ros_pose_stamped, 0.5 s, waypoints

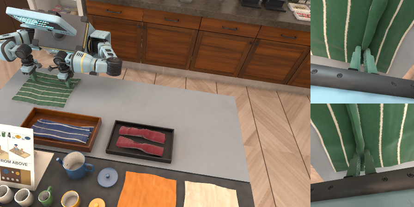R 425 -111 13, 0 1 -100, 100 0 0, 11. L 433 124 13, -1 1 -100, -100 0 1, 9. Base. Camera 1417 747 1010, -68 -3 -73, -13 99 9
right_pose: {position: {x: 0.4252, y: -0.1113, z: 0.0134}, orientation: {x: -0.706, y: -0.709, z: -0.004, w: 0.001}}
right_gripper: {position: 0.0110}
left_pose: {position: {x: 0.4331, y: 0.1236, z: 0.0134}, orientation: {x: -0.708, y: 0.706, z: 0.007, w: 0.000}}
left_gripper: {position: 0.0088}
base: {forward: 0.0000, left: 0.0000, turn_left: 0.000}

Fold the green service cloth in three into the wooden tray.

right_pose: {position: {x: 0.4256, y: -0.1116, z: 0.0103}, orientation: {x: -0.706, y: -0.709, z: -0.005, w: -0.001}}
right_gripper: {position: 0.0049}
left_pose: {position: {x: 0.4330, y: 0.1236, z: 0.0094}, orientation: {x: -0.708, y: 0.706, z: 0.009, w: -0.001}}
left_gripper: {position: 0.0065}
